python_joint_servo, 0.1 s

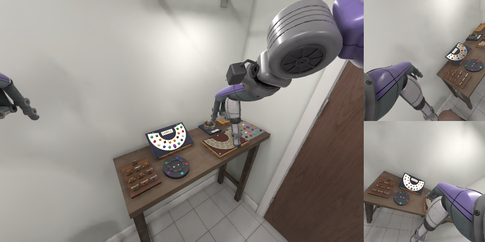R joints 15 133 28 130 95 -51 65, 440 -203 343, 0 0 -100, 100 0 0, 72, tips 15 -12 123, 16 105 124, 6 44 75, -10 40 66. L joints 113 54 -42 121 77 -113 55, 447 214 404, 0 0 -100, -100 0 0, 72, tips 15 12 123, 16 -106 124, 6 -44 74, -10 -40 66. Torso joints 431. Base. Head -14 30. Camera 174 -23 539, 84 -22 -50, -25 -97 0
right.servo_j([0.255, 2.319, 0.483, 2.265, 1.661, -0.898, 1.143])
right.gripper.move(0.072)
right.move_thumb(0.015, -0.012, 0.123)
right.move_index(0.016, 0.105, 0.124)
right.move_middle(0.006, 0.044, 0.075)
right.move_ring(-0.010, 0.040, 0.066)
left.servo_j([1.980, 0.941, -0.736, 2.114, 1.348, -1.968, 0.964])
left.gripper.move(0.072)
left.move_thumb(0.015, 0.012, 0.123)
left.move_index(0.016, -0.106, 0.124)
left.move_middle(0.006, -0.044, 0.074)
left.move_ring(-0.010, -0.040, 0.066)
torso.move(0.431)
base.move(0.000, 0.000, 0.000)
head.move(-0.253, 0.520)

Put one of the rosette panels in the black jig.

right.servo_j([0.253, 2.320, 0.484, 2.263, 1.662, -0.897, 1.143])
right.move_index(0.016, 0.106, 0.124)
right.move_ring(-0.010, 0.040, 0.067)
left.servo_j([1.979, 0.941, -0.736, 2.112, 1.348, -1.967, 0.962])
base.move(0.034, -0.032, 0.055)
